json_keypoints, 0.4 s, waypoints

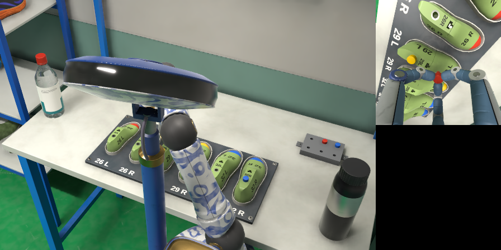R 375 341 117, 0 -1 -100, 100 0 0, 14, tips 0 -16 132, 13 7 132, -13 7 132. Base. Camera -655 -212 1156, 69 32 -65, 42 -91 1
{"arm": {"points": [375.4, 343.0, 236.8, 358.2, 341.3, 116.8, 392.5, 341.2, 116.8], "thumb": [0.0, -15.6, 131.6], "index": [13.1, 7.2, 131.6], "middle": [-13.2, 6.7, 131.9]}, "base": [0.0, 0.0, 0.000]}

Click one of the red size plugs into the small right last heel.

{"arm": {"points": [322.9, 424.5, 236.8, 312.5, 424.8, 116.8, 333.2, 424.9, 116.8], "thumb": [0.0, -12.0, 130.0], "index": [6.7, 3.5, 127.1], "middle": [-6.5, 2.9, 127.4]}}
